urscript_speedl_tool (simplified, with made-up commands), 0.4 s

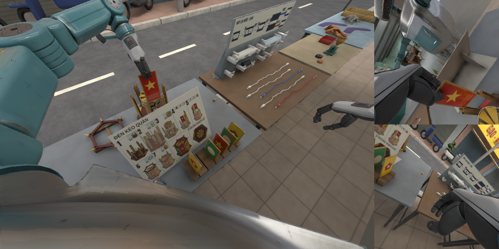R 540 410 282, 1 100 3, -36 -2 93, 21, tips 15 29 124, 24 65 125, 6 65 125. L -168 318 468, 23 97 6, -53 7 85, 0, tips 15 -39 124, 24 -54 126, 7 -54 125. Base. Head 15 56. Camera 647, 0 83 56, 100 0 0

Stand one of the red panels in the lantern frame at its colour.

right: speedl(in_tool([0.000, 0.000, 0.000, 0.00, 0.00, 0.00]), a=5)
right: rq_move(196)
right: set_thumb([0.000, 0.000, 0.000])
right: set_index([0.000, 0.000, 0.000])
right: set_middle([0.000, 0.000, 0.000])
left: speedl(in_tool([0.006, 0.002, 0.027, -0.01, -0.01, -0.01]), a=5)
left: rq_move(254)
left: set_thumb([0.000, 0.000, 0.000])
left: set_index([0.000, 0.000, 0.000])
left: set_middle([0.000, 0.000, 0.000])
set_base([0.000, 0.000, 0.000])
set_head([0.00, 0.00])
